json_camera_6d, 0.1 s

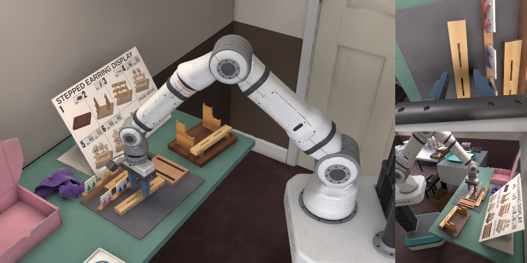R -179 176 1535, 1 80 60, -75 -40 53, 46. Base. Camera 1111, -1 -80 -60
{"arm": {"position": [-0.179, 0.176, 1.535], "rotation": [-0.666, 0.453, -0.593, -0.746, -0.397, 0.535], "gripper": 0.046}, "base": [0.000, 0.000, 0.000]}

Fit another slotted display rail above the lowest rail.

{"arm": {"position": [-0.179, 0.180, 1.539], "rotation": [-0.666, 0.453, -0.593, -0.746, -0.398, 0.534], "gripper": 0.046}, "base": [0.000, 0.000, 0.000]}
